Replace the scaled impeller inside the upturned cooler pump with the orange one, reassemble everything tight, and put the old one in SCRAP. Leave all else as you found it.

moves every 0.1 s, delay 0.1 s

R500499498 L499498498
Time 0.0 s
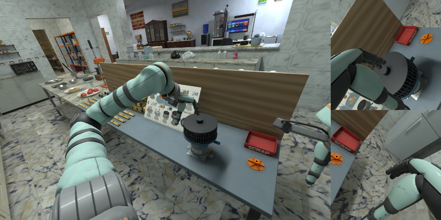C530 R573573297500600500585500553081t513490603i518589604m503590605e584516216 L511573355500600500415500447081t513510603i518411604m503411605e424560341 E558526

B501503501
B502510504
B504519509
R497499503 L498500503 B506528514
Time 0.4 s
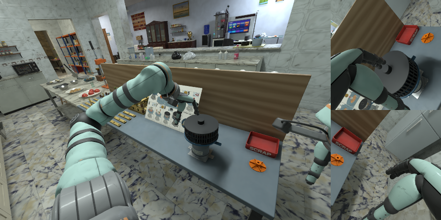C530 R573573297500600500585500553081t513490603i518589604m503590605e583516218 L510572356500600500415500447081t513510603i518411604m503411605e423561343 E558526

B507537517
B509545520
B510551524
B511556527
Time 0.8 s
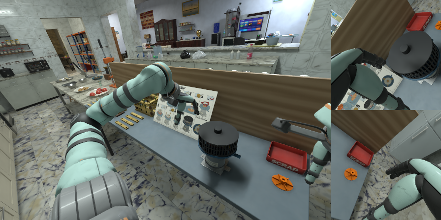C530 R573573297500600500585500553081t513490603i518589604m503590605e583516217 L510573356500600500415500447081t513510603i518411604m503411605e424560341 E558526

B511561528
B512564529
B512565530
B512565531
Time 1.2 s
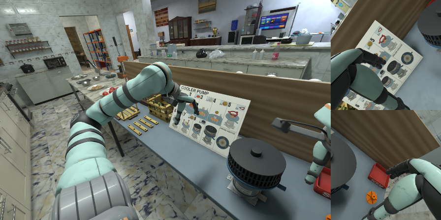C530 R573573297500600500585500553081t513490603i518589604m503590605e585516211 L510573355500600500415500447081t513510603i518411604m503411605e426560338 E558526

B512564530
B512561528
B511557526
B510552524
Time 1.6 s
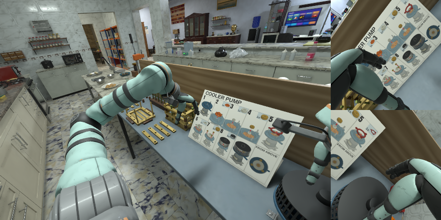C530 R573573296500600500585500553081t513490603i518589604m503590605e584516215 L511573355500600500415500447081t513510603i518411604m503411605e424560340 E558526

B508545521
B507537518
B506528513
B504520509
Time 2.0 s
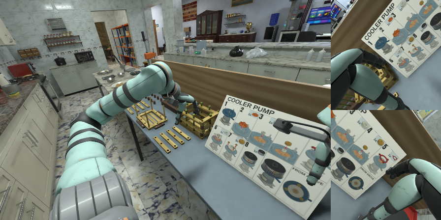C530 R574573296500600499585500553081t513490603i518589604m503590605e585516213 L511573354500600500415500447081t513510603i518411604m503411605e426560338 E558526

B502510505
hold
hold
hold
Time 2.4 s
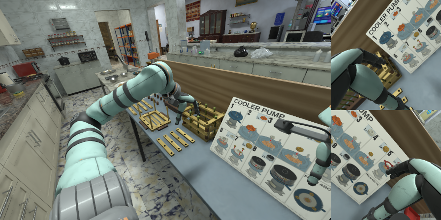C530 R574573296500600500585500553081t513490603i518589604m503590605e584516216 L511572355500600500415500447081t513510603i518411604m503411605e424560341 E558526

hold
hold
hold
hold
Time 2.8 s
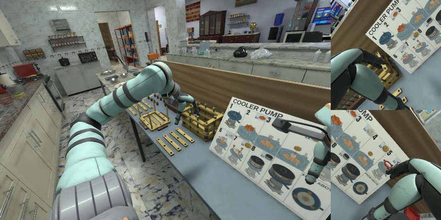C530 R573573297500600500585500553081t513490603i518589604m503590605e584516216 L511573355500600500415500447081t513510603i518411604m503411605e424560340 E558526

hold
hold
hold
Li501500500m501500500
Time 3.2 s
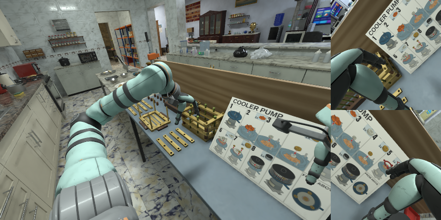C530 R573573297500600500585500553081t513490603i518589604m503590605e584516216 L511573355500600500415500447081t513510603i518411604m503411605e424560341 E558526

Li502500500
Lm502500500
hold
hold
hold
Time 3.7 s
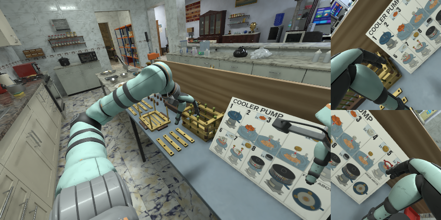C530 R573573297500600500585500553081t513490603i518589604m503590605e584516216 L511573355500600500415500447081t513510603i520411604m505411605e424560341 E558526

hold
hold
hold
Ri501500500m501500500
Ri502500500
Rm502500500
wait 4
E498500
E484504
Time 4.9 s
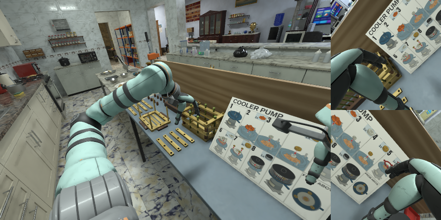C530 R573573297500600500585500553081t513490603i520589604m505590605e584516216 L511573355500600500415500447081t513510603i520411604m506411605e424560341 E558526

E456511
E423520
E392527
E371532
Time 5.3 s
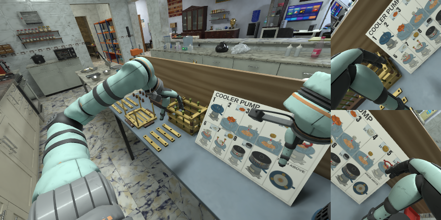C535 R557572312500600500571500570081t513490603i520589604m505590605e584514235 L483571355500600500428500430081t513510603i520411604m506411605e402559322 E546529

E362534
E366534
E383529
E412522
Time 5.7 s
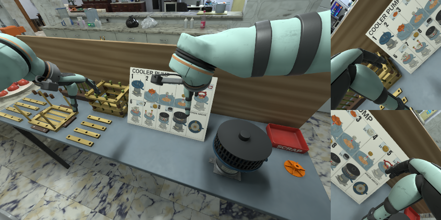C545 R501568332500600500520500598081t513490603i520589604m505590605e566510283 L415567327500600500479500402081t513510603i520411604m506411605e365555255 E512538

E447513
hold
hold
hold
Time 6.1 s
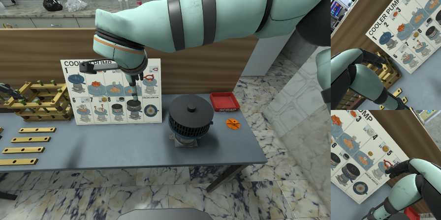C549 R476567330500600500497500600081t513490603i520589604m505590605e551509298 L394566305500600500503500400081t513510603i520411604m506411605e363554223 E498541

hold
hold
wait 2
Le500509505
Le501517512
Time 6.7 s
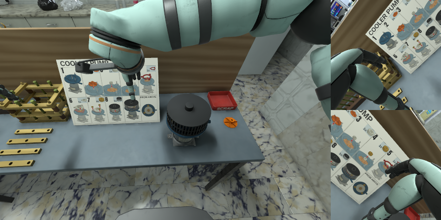C549 R476567330500600500496500600081t513490603i520589604m505590605e550509299 L393566305500600500504500400081t513510603i520411604m506411605e363555223 E498541

Le501521513
R503499499500501500500t500502501i500495501m500497500 L502499499t500498501i500505501m500503500e502519513
R512498498500508500500t500508501i500489501m500492500 L511499501t500492501i500511501m500508500e501507512
R524498496500516500500t500512501i500486501m500488500 L524499503500501500500t500488501i500514501m500512500e500492511
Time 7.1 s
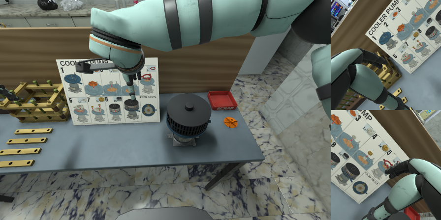C549 R478567330500600500501500600081t513491604i520583605m505586605e551508298 L395566305500600500504500400081t513509604i520417605m505414605e364562228 E498541

R540498494500528500500t500512501i500488500m500488500 L540500506500502500500t500488501i500512500m500512500e499477514
R553498493500537500500i500489500m500488500 L552501508500502500500i500511500m500512500e501465521
R556499494500539500500t500505499i500489500m500488500 L553502509500502500500t500495499i500511500m500512500e503463526
R553499495500538499500t500503498i500494500m500488500 L549501509501502499500t500497498i500504500m500511500e507471531
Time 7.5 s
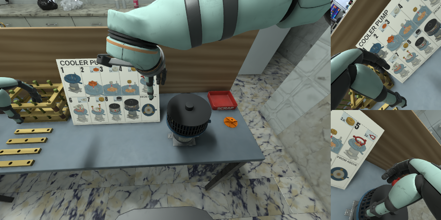C549 R498566327499600500549500587053t513504605i520568606m505571605e558504296 L415567309499600499501499400053t513496605i520432606m505429605e364547237 E498541

R553498494500539499500t500507499i500495500m500495500e505496497 L549501509501502499500t500493499i500505500m500505500e510492545
R559499492500543499500t500510500i500497500m500495500 L556503509500502499500t500490500m500504500e518513567
R564499492500545500500t500503500i500496500 L561502510500503499500t500494500i500505499m500504499e529514574
R567499493499547500500t501512499i500492499m500491498 L564501511501503500500t500499500i500501500m500502500e535507569
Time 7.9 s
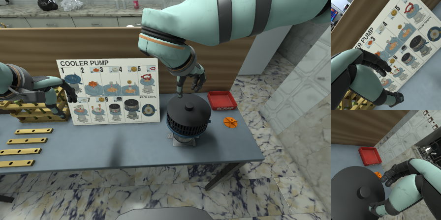C549 R523567325499600501591500541039t513512605i520563606m505564605e570502293 L439569313500600499498499400039t513488605i520437605m505436605e373547263 E498541

R567498492499547499500t500502500i501500500m500499500 L564501511501503500500t500497500e542501562
R566498491500547499500t500507499i500498499m500498499 L563501510t500489498i500505499m500505499e546495554
R566499491500547499500t499499500i500504500m500503501 L562502509500502499500t500499500i500499500m500499500e549494547
R566500492499547499500 L561502509500503499500t500501500i500499500m500499500e551496540
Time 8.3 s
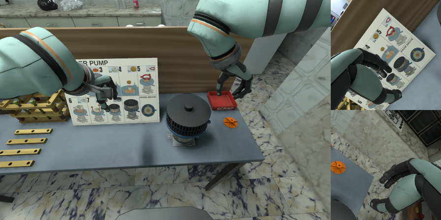C549 R551567321499600501596501471030t513518604i520560605m505560605e587505288 L466571318499600499494499400030t513482604i520440605m505439605e392545288 E498541

R564500492499546500500 L561503510501503499500t500503501e553499534
R560501492500544499500m500501500 L561503511501502499500t500501500e556504529
R549505493500537499500 L561503511500502498500e557507523
R529510496500526499500 L560503511500503498500e557508517
